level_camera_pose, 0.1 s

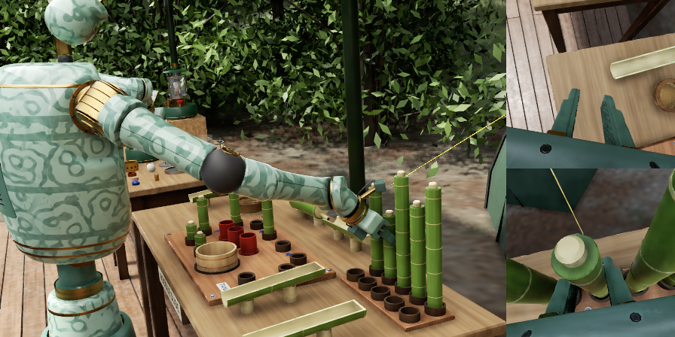R 290 544 1415, 68 69 24, 33 0 -94, 31. L -370 372 2091, 5 88 48, 100 -1 -9, 28. Base. Camera 660, -2 23 97, 100 8 0
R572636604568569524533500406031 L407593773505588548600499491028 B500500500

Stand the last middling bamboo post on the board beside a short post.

R573633604568569524533500406000 L408593773
